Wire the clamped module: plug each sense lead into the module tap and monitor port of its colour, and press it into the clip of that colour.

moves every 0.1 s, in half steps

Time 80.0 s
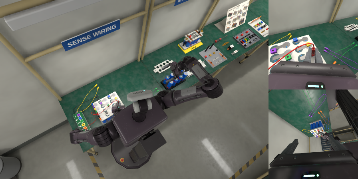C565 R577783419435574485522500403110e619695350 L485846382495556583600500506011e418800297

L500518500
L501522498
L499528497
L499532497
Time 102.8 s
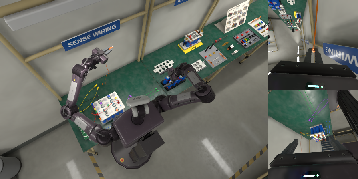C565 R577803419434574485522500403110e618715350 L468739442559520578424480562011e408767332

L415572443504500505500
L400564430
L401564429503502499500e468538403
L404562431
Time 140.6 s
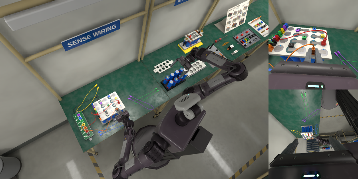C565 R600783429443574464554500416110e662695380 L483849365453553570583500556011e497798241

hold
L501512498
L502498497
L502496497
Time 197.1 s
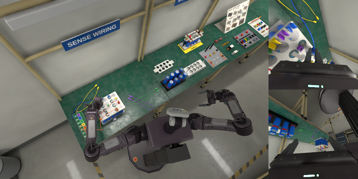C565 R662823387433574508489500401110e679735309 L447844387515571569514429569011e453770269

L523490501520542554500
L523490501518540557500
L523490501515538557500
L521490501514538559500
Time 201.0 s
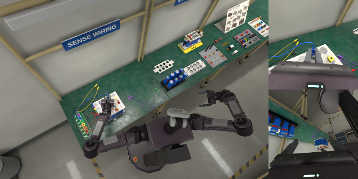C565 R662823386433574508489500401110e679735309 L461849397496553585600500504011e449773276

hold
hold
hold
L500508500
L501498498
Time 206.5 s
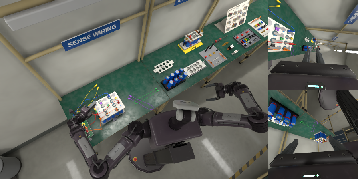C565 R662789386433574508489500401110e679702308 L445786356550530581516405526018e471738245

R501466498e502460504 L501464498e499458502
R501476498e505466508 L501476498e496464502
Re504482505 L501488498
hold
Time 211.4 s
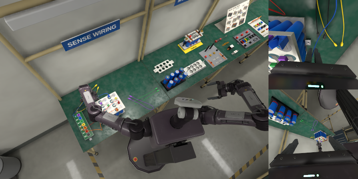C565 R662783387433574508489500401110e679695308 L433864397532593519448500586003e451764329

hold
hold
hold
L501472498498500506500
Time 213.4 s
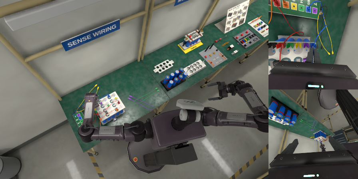C565 R663783385433574508489501401110e679695309 L429848376484597518446476581003e444752298

hold
hold
hold
hold
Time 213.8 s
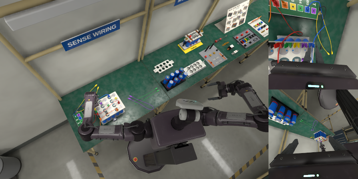C565 R662783386433574508489500401110e679695309 L429848378483597518446476581015e444753299

L515538514505504492503
L514516516
L515492514503510492500
L514472511499524494500
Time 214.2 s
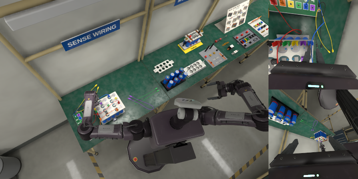C565 R661783387434574508488500401110e679695309 L430847380487597518451478584018e444753299

L502456497496538500500
L500466488492552502500
L497486486488560504500
L494496491486564503500e499498521
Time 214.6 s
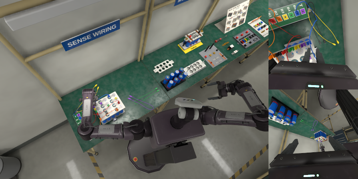C565 R662783386433574508488500401110e679695308 L430842378492599515488485598018e444751298

L493500493486566503500e499494521
L493500493486566503500
L495498492487566501500
L496496488490566501500
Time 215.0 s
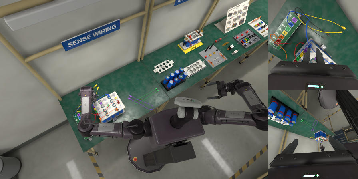C565 R662783387433574508489500401110e679695309 L428842377496600508537494593018e444751302

L496496488491564499500
L497498491491560499500
L495498492491554499500
L497500493493544500500
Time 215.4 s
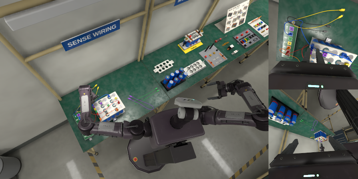C565 R662783387433574508489500401110e679695308 L427841375499600502573499568018e444751305

L499500494494534498500
L498500496496524500500
L499500494498516499500
L500500496500508500500
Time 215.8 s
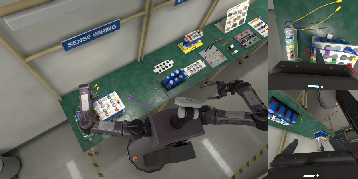C565 R662783387433574508489500401110e679695308 L426842374500600500583500555018e444751307

hold
hold
L501500498500500500500
L500502500
L500516500
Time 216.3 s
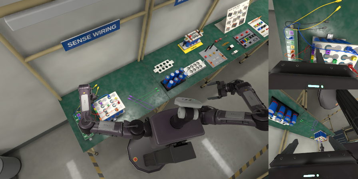C565 R662783387433574508489500401110e679695308 L426842375500600500584500555018e444751307

L502532501
L501538498
L501536498
L502532497
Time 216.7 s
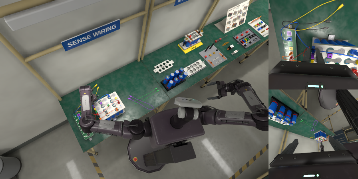C565 R662783387433574508489500401110e679695308 L426850375500600499583500555018e444753309

L502526497
L500516496
hold
hold
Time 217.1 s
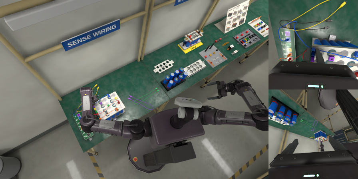C565 R662783387433574508489500401110e679695308 L426854375500600500583500555018e444754310

L500498500
L498496503
L496490507
L497484505
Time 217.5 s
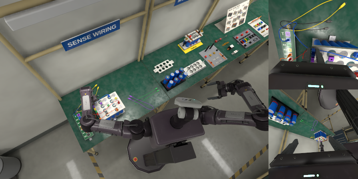C565 R662783387433574508489500401110e679695308 L426853375500600500583500555018e445754311

L500478500
L503468495
L504460493
L504460493
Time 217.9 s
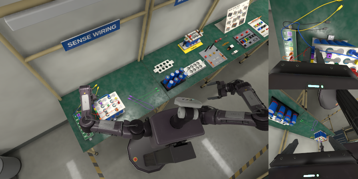C565 R662783387433574508489500401110e679695308 L426848376500600500583500555018e444753309

L504464493
L503478495
hold
hold
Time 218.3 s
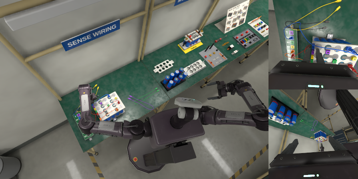C565 R662783387433574508489500401110e679695308 L426842375500600500583500555018e444751307

L500468500500500500508
L500438500
L502432501501498498500e497480501
Re502496504 L503442502499494497500e500470507
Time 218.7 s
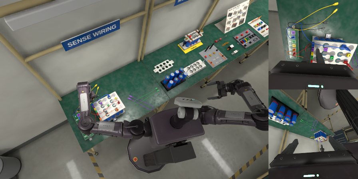C565 R662783387433574508489500401110e679694309 L426832375500600500583500556019e444749306

Re501498503 L503446507499492497500e501460510
Re499502502 L502446508501492498500e503454509
L503444507502476494500e505452508
L504444505503452488500e504460500
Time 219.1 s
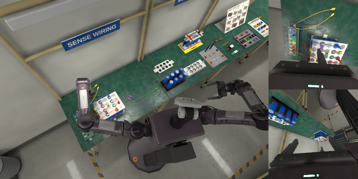C565 R662783387433574508489500401110e679695309 L427820377503600501577497564026e444740307

L503446507505438484500e504470498
L505446510505432482500e504472498
L505452522503430481500e505474510
L505460537500430478500
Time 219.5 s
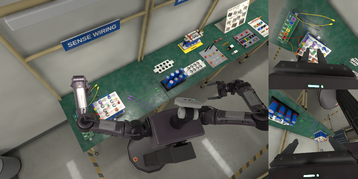C565 R662783386433574508489500401110e679694309 L427809380514599509535487593026e445733307

L507468548496432476500
L508472550493434474500
L507474548493436474500
L507474545494440477500
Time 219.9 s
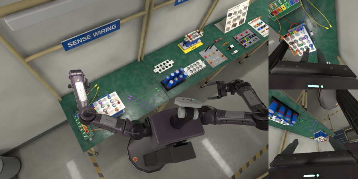C565 R662783387433574508489500401110e679695309 L428803390526596514489489599026e447731317

L505478537494450480500
L505482529495458482500e513486532
L503486521496468488500e511484524
L502486516498478492500
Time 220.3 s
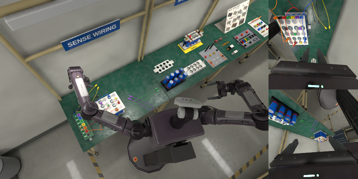C565 R662783387433574508489500401110e679695308 L429799398533592520454497589026e449729323

L502492508499488494500
hold
hold
L502500497
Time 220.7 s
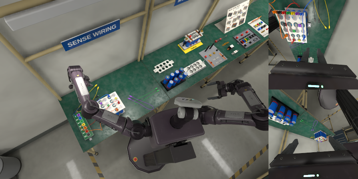C565 R662783387433574508489500401110e679695308 L429798400535591522447500585026e450729324

hold
R502502497 L502502497
R501512498e503514502 L501512498e501514503
R501526498e503528502 L501524498e501526503
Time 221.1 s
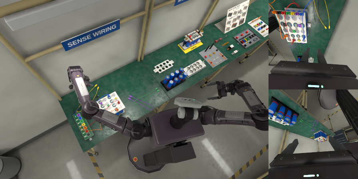C565 R662784386433574508489500401110e679696309 L429800400535591522447500585026e449730324

R501536498e503540502 L501536498e501538503
R501546498e504542505 L501544498e501544503
R501552498e505544508 L502550497e499546502
R501546498e504544505 L502544497e499544502
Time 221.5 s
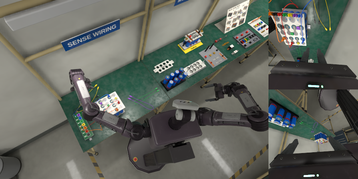C565 R662794387433574508489500401110e679705309 L429810400535591522447500585026e449739324

R501540498e502542501 L501538498e501542503
R502538497e502542501 L501538498e502540504
R500540496e502542501 L501540498e502540504
R501540498e501542503 L501538498e501542503
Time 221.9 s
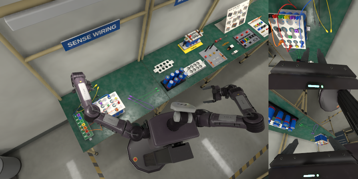C565 R662803386433574508489500401110e680714309 L429819400535591522447500585026e449749324

R501542498e502542504 L501540498e501544503
R501538498e502540501 L501538498e501540503
R501536498e502540501 L502536497e502538504
R501536498e501540503 L502536497e501540503
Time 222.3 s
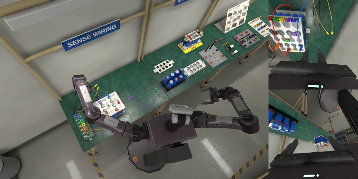C565 R662812387433574508489500401110e680723309 L429828400535591522447500585026e449757324

R501540498e501540503 L501538498e501540503
R501540498e502542501 L501538498e502540504
R501536498e500542500 L503534499e502540504
R501526498e498540496 L501526498e502536504
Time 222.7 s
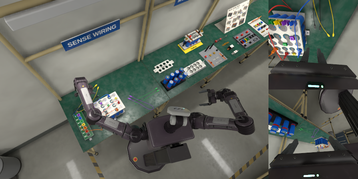C565 R662821387433574508489500401110e679732309 L429836400535591522447500585026e449766324

R502516497e498524499 L501514498e502522504
hold
hold
hold
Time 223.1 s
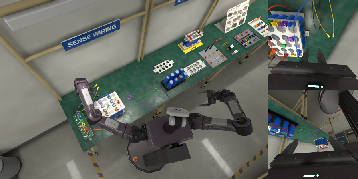C565 R662823386433574508489500401110e679735308 L429838400535591522447500585026e449769324

hold
hold
L503486499
L503484502
L505534508
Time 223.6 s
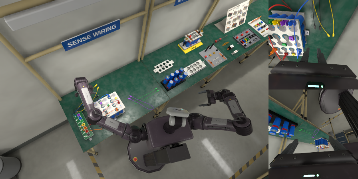C565 R662823386433574508489500401110e679735309 L430836400535591522447500585026e450768325

L506598506
L502630501e492548502
R498498499 L500630500500500500500
L501620498
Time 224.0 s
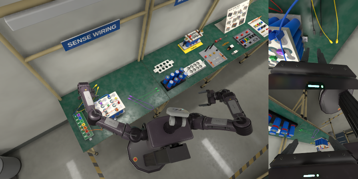C565 R662823387433574508489500401110e679735309 L430857402535591521447500585026e448777326

L501606498
L501582498
L501554498
L501526498
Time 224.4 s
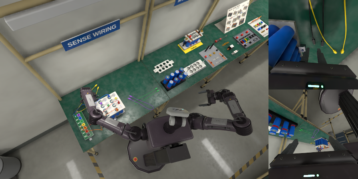C565 R662823387433574508489500401110e679735308 L430879402535591521447500585026e449786329

hold
hold
L501498498
L501502498499502502500
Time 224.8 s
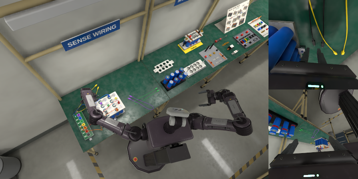C565 R662823387433574508489500401110e679735308 L430880402535591522447500585026e449787329

L498514496497502505500
L495526497495500508500
L495532497495500508500
L498530496498500506500
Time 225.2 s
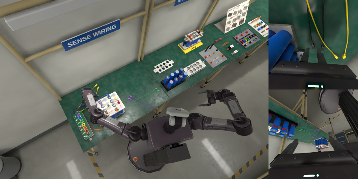C565 R662823387433574508489500401110e679735308 L429885401531593518448501585026e450788331

L499526497
L499520497
L501510498
hold
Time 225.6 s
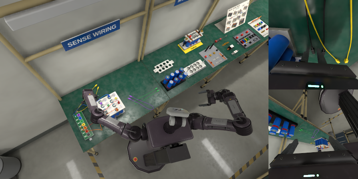C565 R662823387433574508489500401110e679735308 L429890401529594518448500585026e450791332

hold
L501498498499500502474
hold
hold
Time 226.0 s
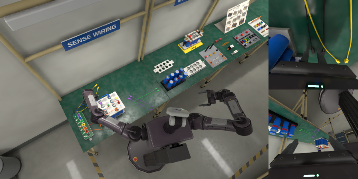C565 R662823387433574508489500401110e679735308 L429890401529594518448500585026e450791332

hold
hold
hold
hold
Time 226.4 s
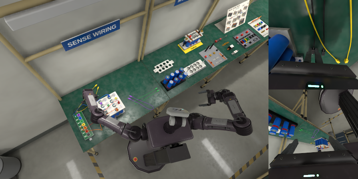C565 R662823387433574508489500401110e679735308 L429890401529594518448500585011e450791332

hold
L504494500
L517476511
L533458523
L553452539501500498500
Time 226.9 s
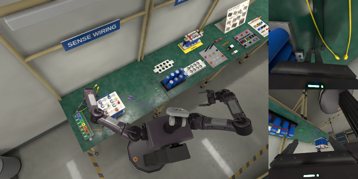C565 R662823387433574508489500401110e679735308 L432886404529594518448500585011e450788332

L572456551
R501500498 L581468559503500499500
L583478563
L584482562503500499500
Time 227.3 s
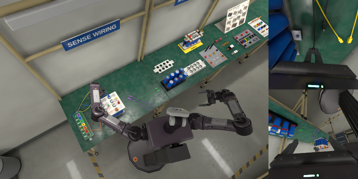C565 R662823387433574508489500401110e679735308 L449878417529594519448499585011e452786336

L584482562503498499500
L583482563503498499500e527498546
L583482563504500498500e532492549
L583482563e537496553
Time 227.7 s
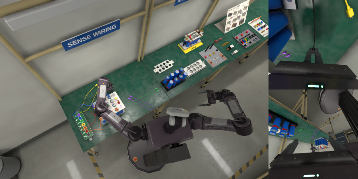C565 R662823387433574508489500401110e679735308 L467875431530593521447498585011e458785345

L582482560503498499500
L582482560
L581480562503498499500
L580472561506498499500
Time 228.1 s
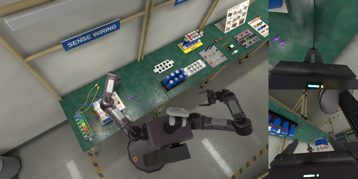C565 R662823387433574508489500401110e679735308 L486871445530593523446497584011e468785356

L577462557508498498500
L569444552509496497500
L560428544510496495500
L544412531513494494500
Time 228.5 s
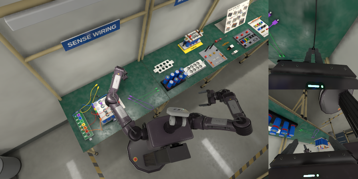C565 R662823387433574508489500401110e679735308 L501860457531590529444493582011e475783362

L527400520516494494500e489464488
L513394509517494492500e478464479
L506392502517494492500e474466474
L503392499517494492500
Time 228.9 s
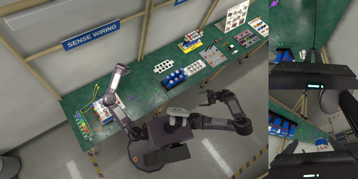C565 R662823387433574508489500401110e679734308 L505840460533585540440487579011e470775357

L501390498517494492500
L501392498516494494500
L501390498516494494500
L501390498514494493500
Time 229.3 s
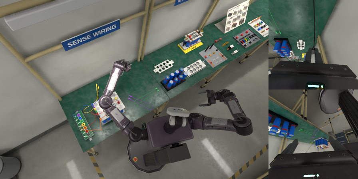C565 R662823387433574508489500401110e679734308 L506814461536577553435479573011e465769351

L499390497517492492500e493470481
L499392497517492492500e494470480
L499390497517494492500e498472484
L499390497516494494500
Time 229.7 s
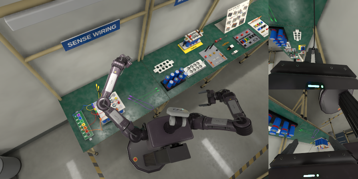C565 R662823387433574508489500401110e679735308 L506790461537567564430475567011e463763346

L499390497516494494500
L499390497516494494500
L500390496517492492500
L500390496517492492500
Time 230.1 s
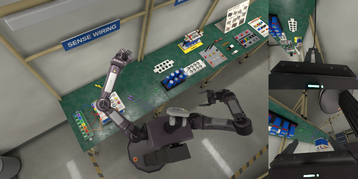C565 R662823387433574508489500401110e679735308 L506766461536557574425471559011e464758344

L499390497516494494500e516466494
L499392497516494494500e519464496
L499400497516494494500e518470498
L499420497513494494500
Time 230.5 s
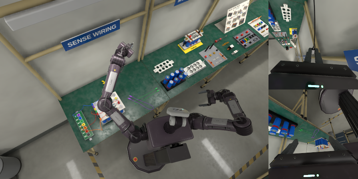C565 R662823387433574508489500401110e679735308 L507743461535546581421468552011e468750342

L499444497509496497500
L498470496
hold
hold
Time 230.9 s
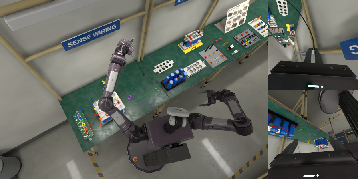C565 R662823387433574508489500401110e679735308 L507735460534542584419467549011e469748342

hold
hold
hold
L496500495
